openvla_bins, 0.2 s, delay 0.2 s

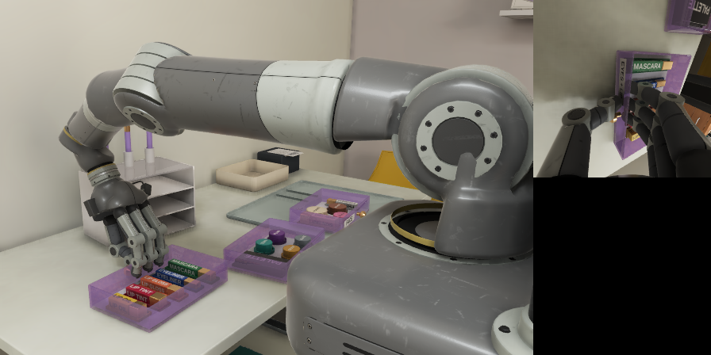R -247 169 978, 41 91 -3, 75 -35 -57, 0, tips 0 -11 175, 30 10 177, 0 10 178, -30 10 178. Base. Camera 460, 1 -96 -26

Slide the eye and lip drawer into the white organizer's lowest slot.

126 119 125 126 124 122 0 128 128 128 128 128 128 128 128 128 128 128 128 128 128 128
